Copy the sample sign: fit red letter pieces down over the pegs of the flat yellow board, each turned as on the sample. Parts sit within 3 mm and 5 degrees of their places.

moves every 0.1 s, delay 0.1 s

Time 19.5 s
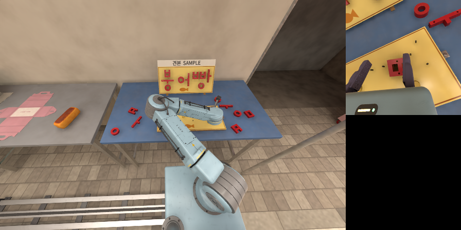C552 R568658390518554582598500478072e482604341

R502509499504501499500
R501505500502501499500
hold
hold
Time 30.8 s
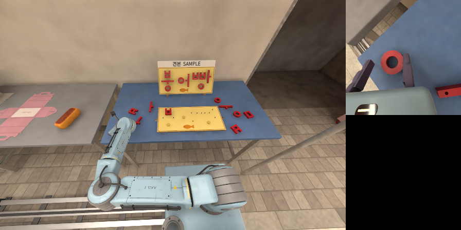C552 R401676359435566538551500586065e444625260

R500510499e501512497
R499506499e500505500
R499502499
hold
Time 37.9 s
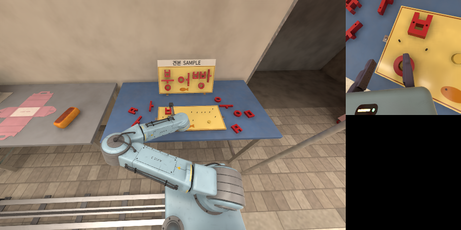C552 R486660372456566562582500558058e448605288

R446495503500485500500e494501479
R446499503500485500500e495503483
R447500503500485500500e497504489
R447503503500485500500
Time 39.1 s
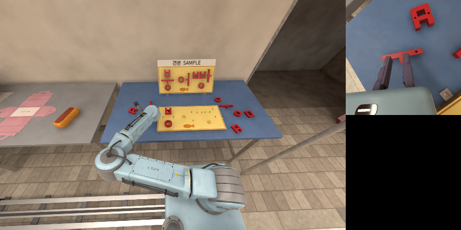C552 R436667373433566535546500589024e446614280

hold
hold
R501509500500498500500
R501517500
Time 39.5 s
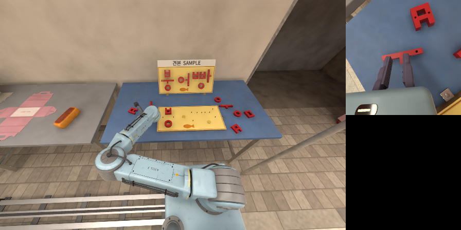C552 R436668373433566535546500589024e446614281

R501518500500499500500
R500516500500499500500
R500514500
R500510499
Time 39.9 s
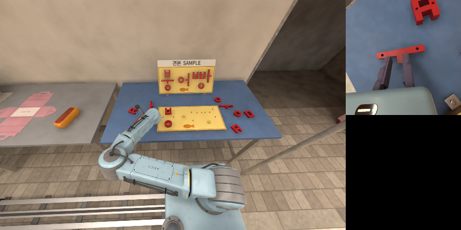C552 R437676373432566533544500590024e446618282

R499506498
R499503498
hold
Re500504499
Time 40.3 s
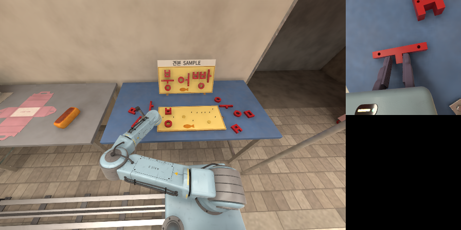C552 R436678373432566533544500590024e446620282

R500500500500500500477
R500501500
hold
hold
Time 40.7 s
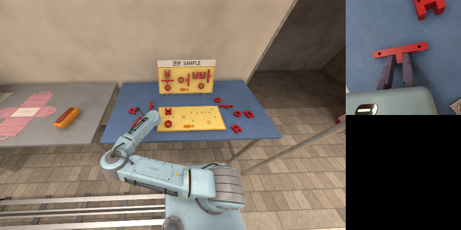C552 R436678373432566533544500590014e446621282

hold
hold
hold
hold
R500493500
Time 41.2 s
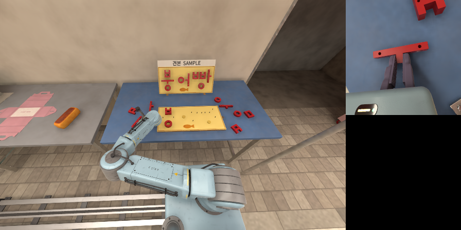C552 R436678373432566533544500590013e446621282

R501484500500501500500
R504475500500506500500
R510469501500511500500
R520471502500515500500
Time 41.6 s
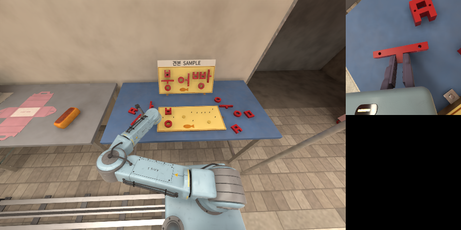C552 R439668373435566539551500586013e445614279

R529476503500518500500e499490487
R535483504500519500500e499497490
R536489504500518500500
R536494504500518500500
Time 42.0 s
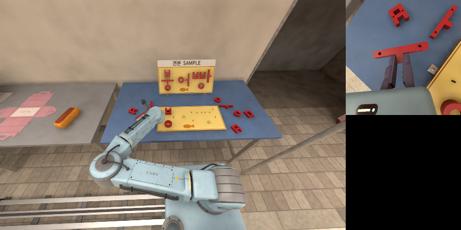C552 R453660375448566554572500569013e445611274

R536497503500519500500
R536498503500519500500
R536500503501518500500e500508499
R536502503500518500500e500510501
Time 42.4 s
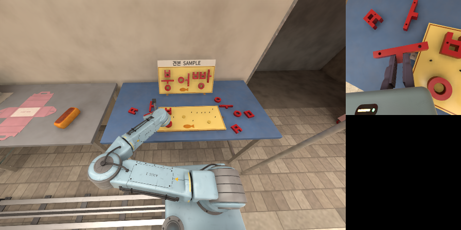C552 R469659376465565567589500546013e445611273

R537503503500518499500
R538505504500518499500
R536508503500517500500
R532512503500515500500
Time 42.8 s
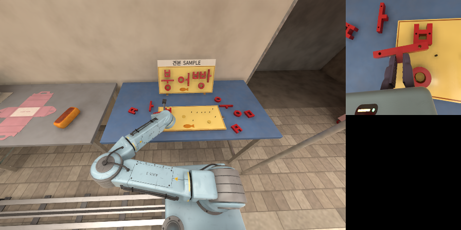C552 R485661378484566574598500521013e445614276

R524514502500512500500
R515515501500509500500e499516502
R508513500500506500500
R503508500500503500500
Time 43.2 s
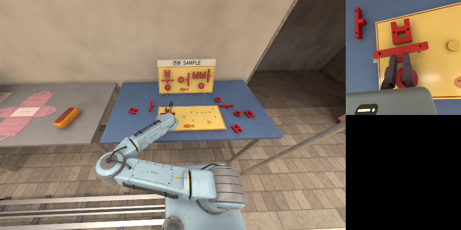C552 R493667379495566575600500506013e445619277

hold
hold
hold
R499503500501501500500
R499506500
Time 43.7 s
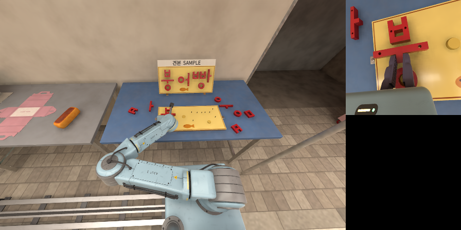C552 R493668379496565576600500505013e445621277

R499507500
R500506500
R500506500
R500506500
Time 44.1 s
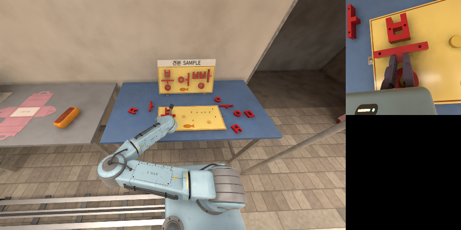C552 R493671379496565576600500505013e445623277

R500506500
R500507500
R500505500
R500504500
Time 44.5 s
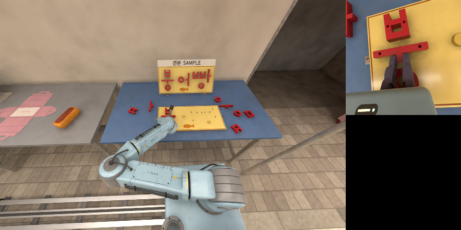C552 R493674379496565576600500505013e445625277

hold
hold
R500501500500500500510
R500501500500500500506
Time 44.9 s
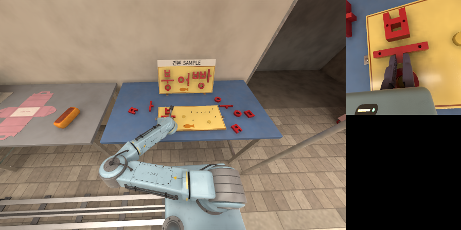C552 R493674379496565576600500505016e445626276

hold
hold
R500499500
R501497500
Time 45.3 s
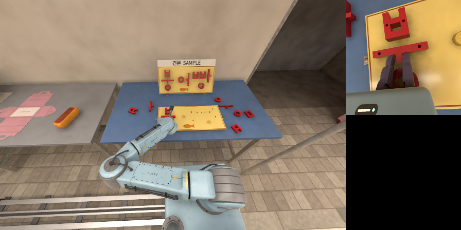C552 R493674379496565576600500505019e445626277

R501493500
R501488500
R501482500
R501477500e499481500
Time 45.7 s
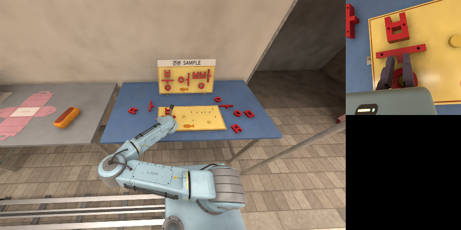C552 R493669379496565576600500505019e445621277

R498479504501500499500e499488500
R493488511503500499500e500499500
R487493520506500499540e501510502
R482493527508500498540e501518502
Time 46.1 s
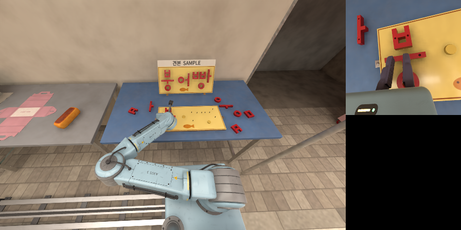C552 R490663383497561579600499505022e445620277

R475490534511500497540e501519502
R468487539513502497538e502519504
R464485540513504498500
R461486538512506499500
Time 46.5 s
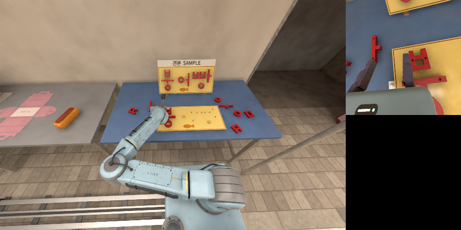C552 R477658400502547588600495501071e446627279

R462489530509507500500
R466494521506507501500
R470497516504508501500
R473501510502508502500
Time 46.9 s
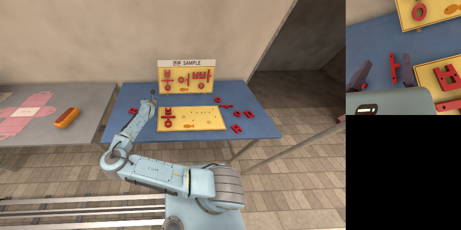C552 R462655410512538592599496489070e446615285

R473502505500507502500
R474503503499506502500e516453527
R473505501497507503500e514473525
R468514495493508504500e515480526
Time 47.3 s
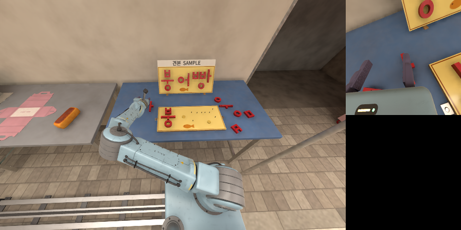C552 R450656411521540589598499478070e452595296

R464517491490509504500
R466517488489508504500
R471517486490506504500
R476514486491504504500
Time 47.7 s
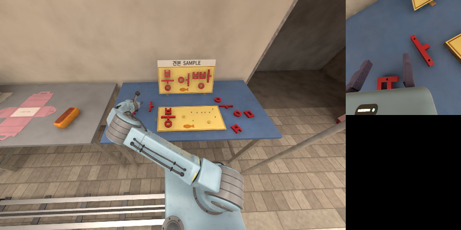C552 R436664406528554579594500467070e457592306

R481511488492503503500
R486508491494502502500
R490506494496501501500
R495503497497500501500
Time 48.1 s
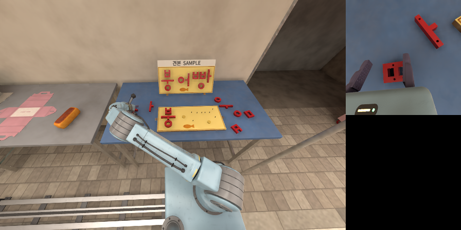C552 R429667401528562573593500464070e458594309

hold
hold
hold
R500508499
R500515499501501500500
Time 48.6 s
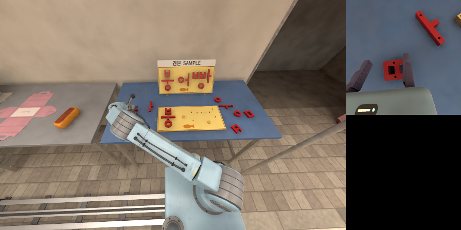C552 R429668401528563572593500464070e458595309

R500518499
R500516500
R500513500
R500510500
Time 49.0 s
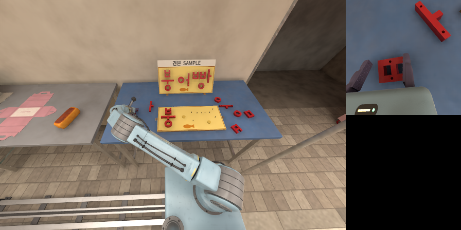C552 R429675401529563572593500463070e457600310

R499506500
R498504501
hold
hold
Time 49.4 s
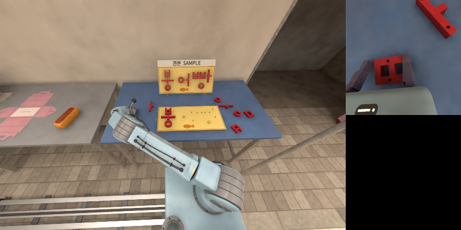C552 R428678401529563572593500463070e457602310

R500499500500500500460
R500500500500500500460
R500500500500500500460
R500500500500500500460
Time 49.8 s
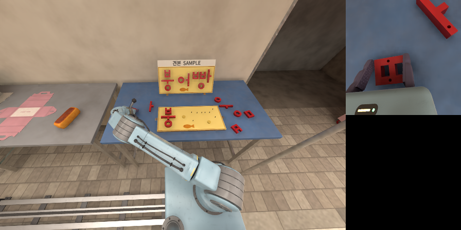C552 R428678401529563572593500463060e457602310

R500500500500500500490
R500500500500500500490
R500500500500500500490
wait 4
R500493500
R501484500500499500500
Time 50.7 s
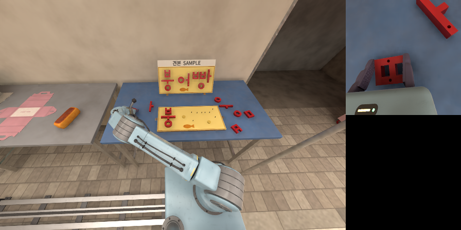C552 R428677401529563572593500463059e457601310

R505473500500495500500
R511468500499490500500
R523468500500487500500
R534473501500485500500
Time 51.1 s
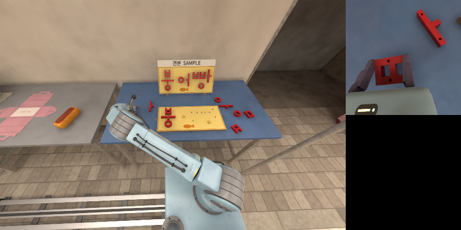C552 R432665401521563575596500473059e460585306

R536482500500486500500
R534490500499487500500
R532495499499488500500
R531496500500489500500
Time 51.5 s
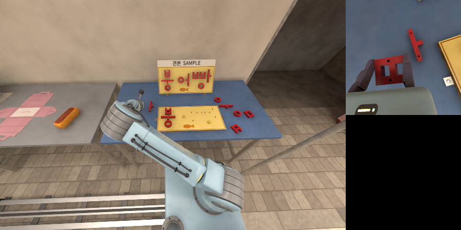C552 R447659402504563578600500494059e460577298

R527498499500489500500e481525478
R525498500500489500500e489518489
R531498501500487500500e497510502
R538499500500484500500e504501514
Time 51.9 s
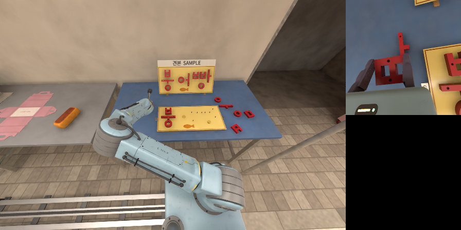C552 R459657402491563577599500511059e454585293

R542500500500482500500e510497524
R542500501500482500500e515496532
R541502500500482500500
R541502500500481500500
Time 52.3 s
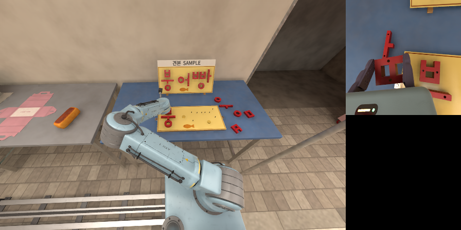C552 R478657402472563573593500537059e460583305

R541502500499481500500
R541501500499481500500
R541501499499482500500
R541501500499482501500
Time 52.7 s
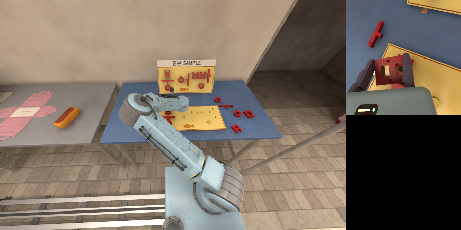C552 R496657402453563562579499561059e474579324

R541501500499481501500e544498543
R541501500499481500500
R541501500499481500500
R543501500499481500500
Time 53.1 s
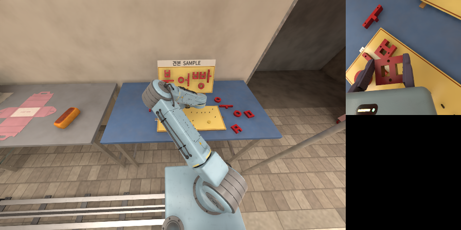C552 R514657402438563546559499580059e493579341

R544501500499482500500
R544501499500482500500
R545501499500482501500e548511524
R547503500500482500500
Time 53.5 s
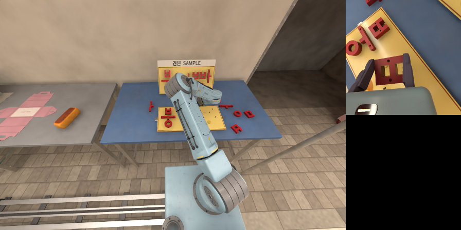C552 R533658402427563527535499594059e514582353

R547507500499482500500
R546510499499483500500
R540514499500485500500
R532518500500488500500
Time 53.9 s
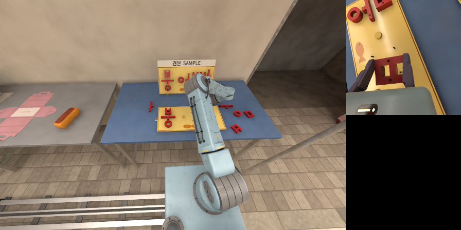C552 R553661402423563507509500600059e535590361

R520519500500491500500
R509516500500494500500
R503511500500496500500
hold
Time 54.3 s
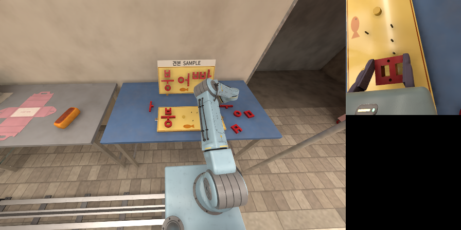C552 R561669402422563497496500600059e543597363

hold
hold
R500501501
R500502501
